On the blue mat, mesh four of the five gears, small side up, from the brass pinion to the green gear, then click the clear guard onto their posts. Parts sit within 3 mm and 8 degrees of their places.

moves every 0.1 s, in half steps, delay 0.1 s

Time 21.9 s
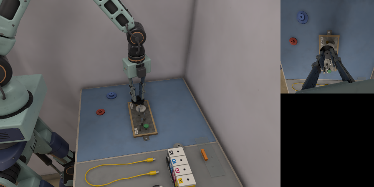C540 R496649420500600500593500537021e439512411

R504506468500532500500
R503504476500522500500
R502502486500514500500
R501502494
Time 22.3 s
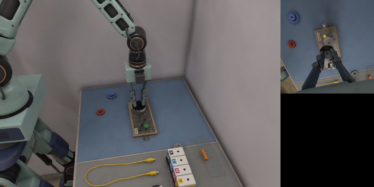C540 R497650414500600500598500518021e440513411

R500500498500502500500
hold
hold
hold
R500504502500494500500
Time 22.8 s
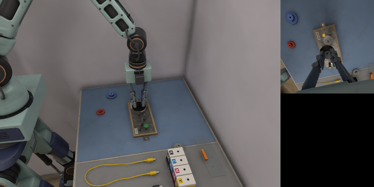C540 R497650414500600500599500516021e440513411

R500506502500490500500
R502508502
R502510500500498500500
R500512500
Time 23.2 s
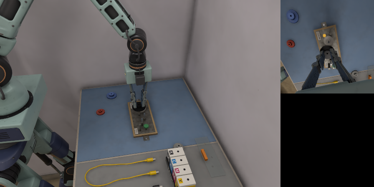C540 R497651414500600500598500520021e441514411

R500512500
R500512500
R500512500
R500512500
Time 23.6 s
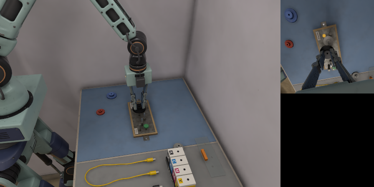C540 R497654414500600500598500520021e442515411

R500510500
R500510500
R500512500
R500512500
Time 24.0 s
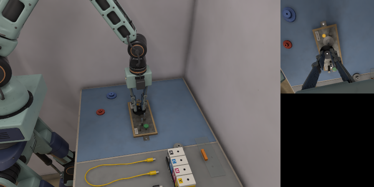C540 R497656414500600500598500520021e444516412

R500510500
R500510500
R500512500
R500512500
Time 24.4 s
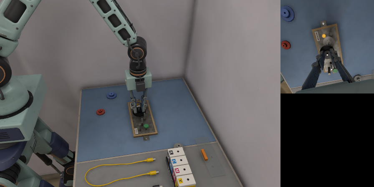C540 R497659414500600500598500520021e445517412

R500510500
R500508500
R500506500
hold
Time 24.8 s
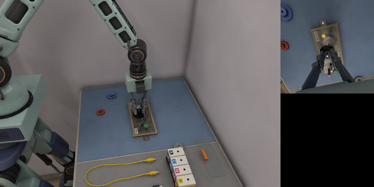C540 R497661414500600500598500520021e446519412

hold
R500504500500500500522
hold
hold
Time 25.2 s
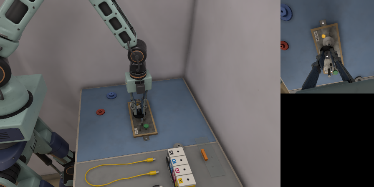C540 R497661414500600500598500520025e446519412

hold
hold
hold
R500494500
R500484500
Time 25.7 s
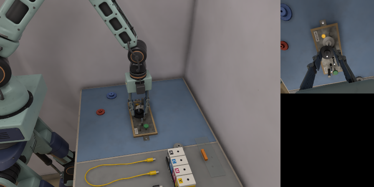C540 R497661414500600500598500520043e447519412

R500468502
R498452502500498500500
R493446505500494500500
R484458514500486500500
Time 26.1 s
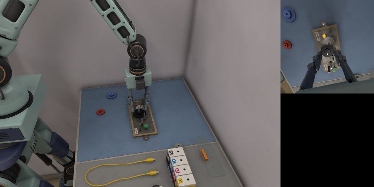C540 R497655414500600500598500521043e443515411

R477474525500478500500
R467490534500470500500
R463500540500464500500
R461504539500462502500
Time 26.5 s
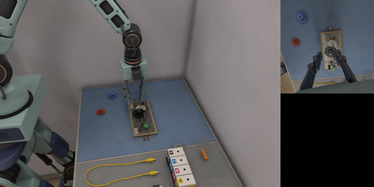C540 R492648419500600500593499536043e436510411

R461502541500462500500
R461502541500464500500
R459502541500464500500
R461502541500464500500
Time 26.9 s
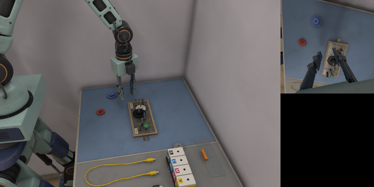C540 R482649430500600500577500564043e431508413

R461502541500464500500
R461502541500462502500
R461504539500462502500
R461504537500464500500
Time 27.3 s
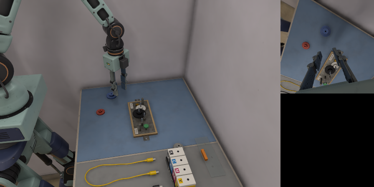C540 R473649439500600500556500583043e428507415

R463504536500464500500
R467506534500464500500
R472506529500464500500
R472506527500464500500
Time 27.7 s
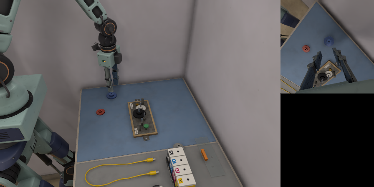C540 R466650445500600500534500594043e426507417

R477506523502472500500
R484506516502480502500
R493504507500488502500
R498500504500496500500
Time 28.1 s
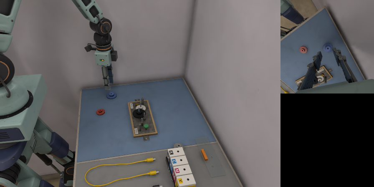C540 R461652451500600500511500599043e426508418

hold
hold
hold
R502514500
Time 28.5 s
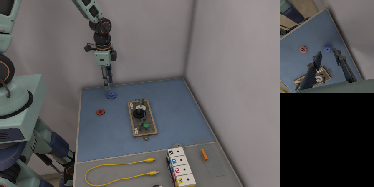C540 R461651451500600500510500599043e426508418

R504528500
R506542499
R506550499
R504546500
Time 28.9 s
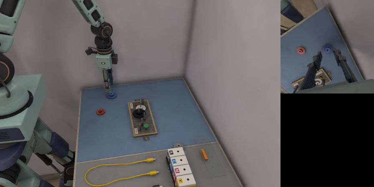C540 R462657451500600500510500599043e429511421

R502536500
R500522500
R498514500
hold
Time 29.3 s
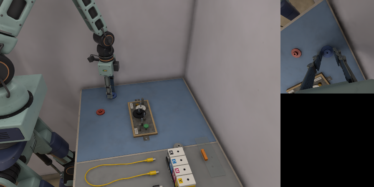C540 R462665451500600500510500599043e433516425

R500502500
hold
R500500500500500500472
hold
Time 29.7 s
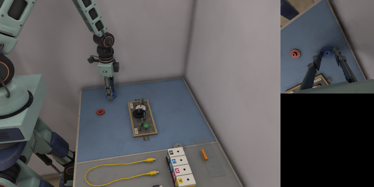C540 R462666451500600500510500599041e434517425

hold
hold
hold
hold
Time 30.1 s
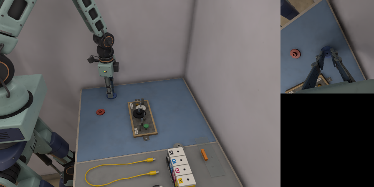C540 R462666451500600500510500599024e434517425

hold
hold
R500494500
R502486498500502500500
R507476491500508500500
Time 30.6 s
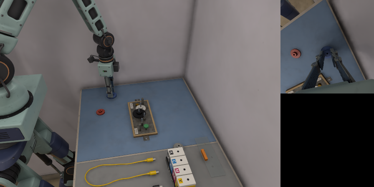C540 R462665451500600500511500599024e433516424

R516470482500514500500
R526468471500522500500
R535472462500530500500
R537476458500534500500
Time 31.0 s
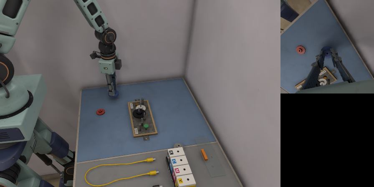C540 R467658445500600500527500596024e432512419

R539476459500536500500
R539476459500536500500
R540476457498534500500
R540476457498534500500
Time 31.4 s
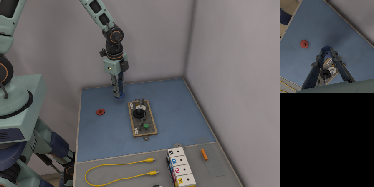C540 R476653435500600500552500585024e432509414

R538476456500534500500
R540480455500536500500
R540484457500536500500
R540490457500534500500
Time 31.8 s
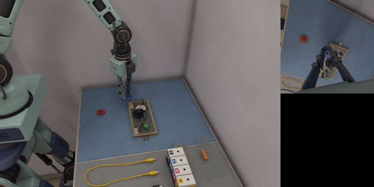C540 R484649427500600500571500571024e433508411

R542496455500534500500
R542500453498536500500
R540502455498536500500
R537504460500534498500
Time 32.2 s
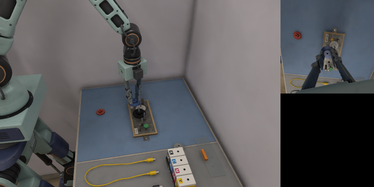C540 R493648417500600500587500549024e437510409

R535506464500534498500
R531506466500534500500
R528506471500530500500
R519506478500522500500
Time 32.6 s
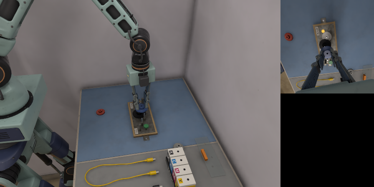C540 R500649408500600500597500523024e442513408

R512504485498516498500
R505502493
R500500500500502500500
R500500500
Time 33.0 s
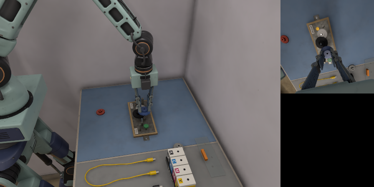C540 R502650406501600500599500516024e443514408

hold
R500500500500498500500
R500502502500494500500
R500506502500490500500
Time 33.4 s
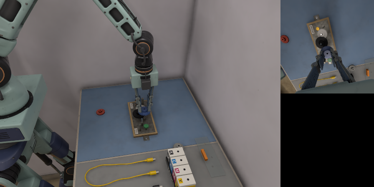C540 R502650407500600500599500517024e443514408

R500510500
R500510500
R500508500
R500508500
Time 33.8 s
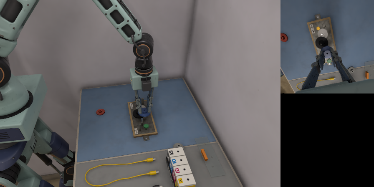C540 R502652407500600500598500520024e445515408

R500510500
R500510500
R500510500
R500510500
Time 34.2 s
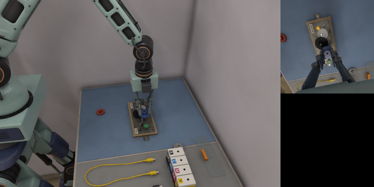C540 R502654407500600500598500520024e446516408

R500510502
R500510502
R500510500
R500510500
